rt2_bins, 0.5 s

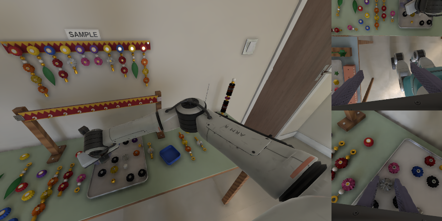R 570 99 23, 47 17 -87, 34 -94 0, 41. L 260 267 378, 0 0 -100, 0 -100 0, 128. Head -26 33. Camera 150 -38 511, 75 -36 -55, -43 -90 0

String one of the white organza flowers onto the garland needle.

0 128 128 128 128 128 128 190 128 128 128 128 128 128 0 128 128
